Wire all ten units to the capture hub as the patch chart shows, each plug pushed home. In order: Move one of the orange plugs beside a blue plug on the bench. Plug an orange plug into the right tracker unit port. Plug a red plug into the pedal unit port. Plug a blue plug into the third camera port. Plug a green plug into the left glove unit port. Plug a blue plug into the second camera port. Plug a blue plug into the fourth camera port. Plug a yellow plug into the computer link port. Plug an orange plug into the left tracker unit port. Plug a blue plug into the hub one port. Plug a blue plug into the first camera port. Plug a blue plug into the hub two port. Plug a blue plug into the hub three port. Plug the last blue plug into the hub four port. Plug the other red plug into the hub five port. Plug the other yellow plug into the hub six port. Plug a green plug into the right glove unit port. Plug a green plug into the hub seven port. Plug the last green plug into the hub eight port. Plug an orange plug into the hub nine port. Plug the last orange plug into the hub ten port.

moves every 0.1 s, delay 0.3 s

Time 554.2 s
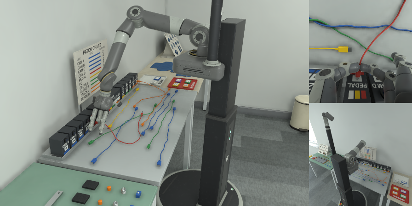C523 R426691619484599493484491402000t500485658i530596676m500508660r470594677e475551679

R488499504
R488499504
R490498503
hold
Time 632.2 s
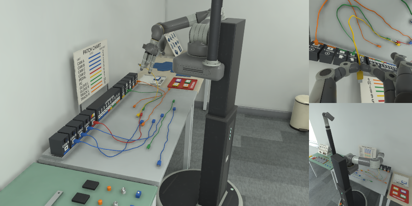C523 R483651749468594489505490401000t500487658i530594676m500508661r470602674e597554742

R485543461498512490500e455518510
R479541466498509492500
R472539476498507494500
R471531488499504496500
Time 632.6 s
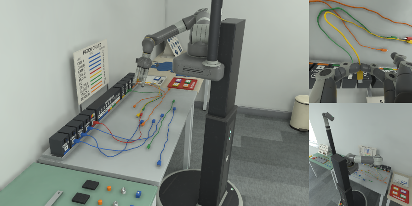C523 R476673737483598492482489402000t500487658i530594676m500508661r470602674e577560747

R474520499e470519500
R483511503500500500500
R490506503
R494503502
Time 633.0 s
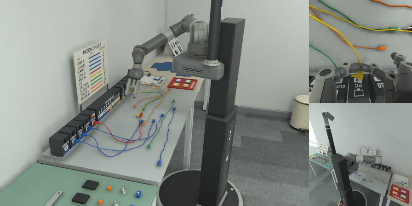C523 R464687730489599491475488404000t500487658i530594676m500508661r470602674e558570748

R497502500
hold
hold
hold
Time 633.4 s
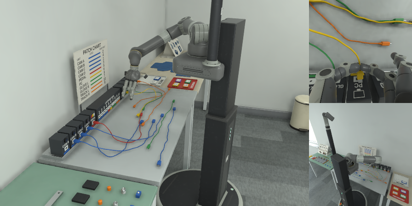C523 R461689731489599491475488404000t500487658i530594676m500508661r470602674e555572748

hold
R500501501500501499500
R499503502499501498500
R498504502498501496500
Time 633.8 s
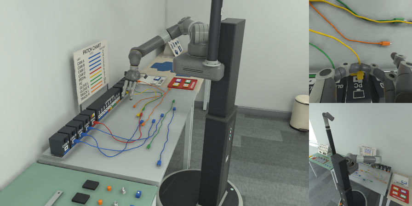C523 R461689731488599491475488404000t500487658i530594676m500508661r470602674e555572748

R498505503498502496500
R498505502499501497500
R498504502499501497500
R497504501
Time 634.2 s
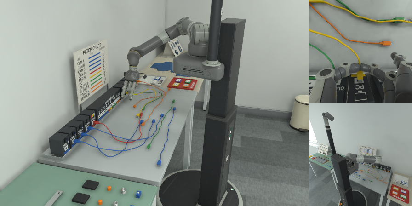C523 R461690732493599489472487405000t500487658i530594676m500508661r470602674e551573747

R496504500
R497503501500500499500
R497502501
R497502500
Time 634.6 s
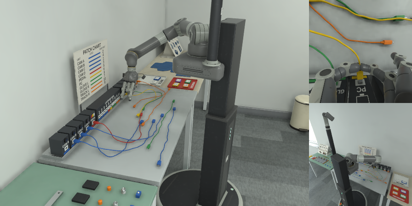C523 R459692733496599488471487405000t500487658i530594676m500508661r470602674e548575746

R497501501501500500500
R497499501502500501500
R497497500504501504500t500504498m500494497r500506496
R497495500505501507500i500501500m500493496e516499503
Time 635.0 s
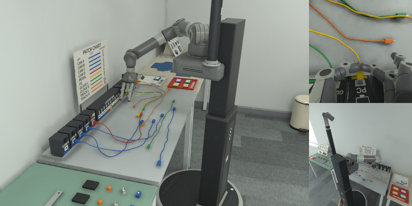C523 R458693733497599488471488405000t500487658i530594676m500508661r470602674e546575746

R497494499505500508500t500505497
R495495499505499507500m500491495
R494496500503496506500t500506497
R494497501499494504500i500499500
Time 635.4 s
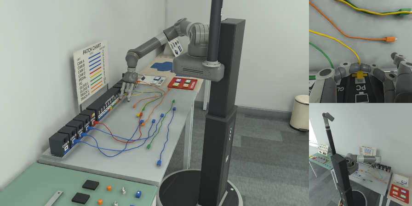C523 R458692733488599494471491405000t500486658i530595676m500508661r470602674e551575747

R493497502498494502500
R492498502499495501500
R491499502
R491498501500498501500
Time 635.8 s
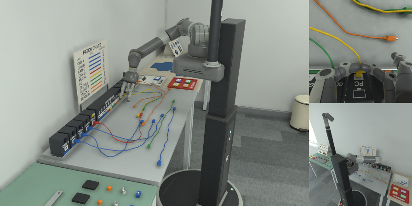C523 R457691733484599494478490403000t500486659i530594676m500508661r470602674e553574747

R492498501
R493498501
hold
hold
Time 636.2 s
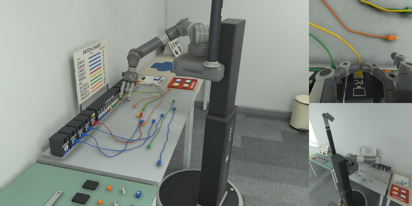C523 R455691733484598493481490402000t500486659i530594676m500508661r470602674e552574747

R497500500t500506496i500502500m500492495
R501500500t500503497i500511495m500497497r500513491
R501500499t500497499i500520489m500506499r500518487
Rt500494499i500522486m500510500r500517487
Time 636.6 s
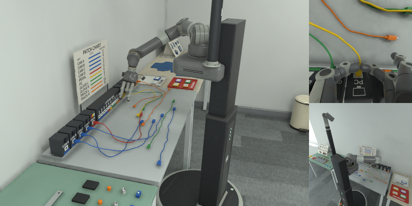C523 R455691733483598493481490402000t500486659i530595676m500508661r470602674e552574747

Rt500493500i500519486m500511500
R501498500t500494500i500512490m500507501
R505488502500502499500i500507494m500502500r500505496
R511478506500505499500t500499500
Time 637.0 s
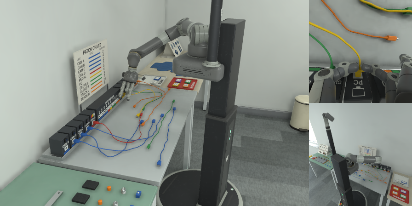C523 R455691733483598493481490402012t500481658i530618663m500516660r470615665e552574747

R525479516500514500500t500501500r500505495e528483502
R539485527500523499500r500505496e542489502
R544489532500527499500r500505496e545491499
R544491533500528499500r500508493e543489497
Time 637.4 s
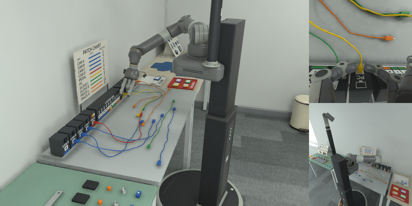C523 R461684737483598496470491405017t500478658i530625657m500518660r470618663e559568748

R545494532500528498500r500505495e541491495
R545495533500528498500e538492494
R545500533500528498500e534498494
R543502533500528499500e531500493
